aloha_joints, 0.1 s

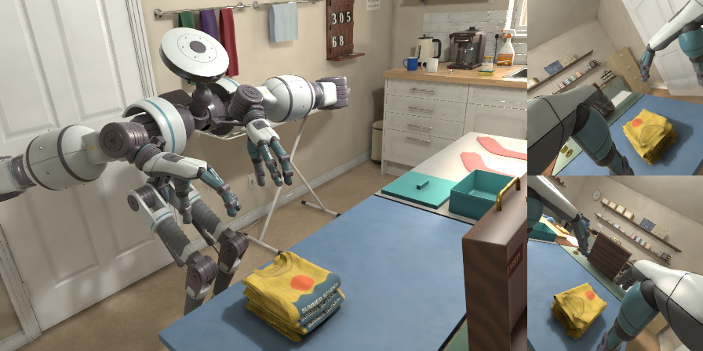R joints -51 81 105 122 82 -49 19, 640 -496 1061, 37 6 -93, 92 16 37, 119, tips 21 -14 152, 30 129 154, 6 130 155. L joints 134 10 -81 110 44 -77 74, 670 -293 1064, 33 -20 -92, -80 47 -38, 119, tips 21 14 151, 30 -130 154, 6 -130 155. Torso joints 289. Base. Camera 1228 -1060 1485, -55 73 -39, 81 58 -7
[2.330, 0.172, -1.415, 1.924, 0.775, -1.351, 1.294, 1.00, 0.021, 0.014, 0.151, 0.030, -0.130, 0.154, 0.006, -0.130, 0.155, -0.893, 1.410, 1.829, 2.133, 1.439, -0.849, 0.329, 1.00, 0.021, -0.014, 0.152, 0.030, 0.129, 0.154, 0.006, 0.130, 0.155, 0.289, 0.000, 0.000, 0.000]

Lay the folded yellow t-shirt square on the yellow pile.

done
